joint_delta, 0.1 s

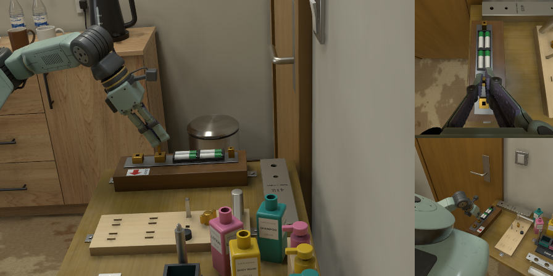R joints -87 93 66 136 88 82 -38, 629 74 107, 46 -11 -88, -24 -97 0, 5. Torso joints 551. Base. Camera 550 -1076 610, 15 90 -41, 98 -20 -8

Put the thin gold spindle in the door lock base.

R497493514507514494499495
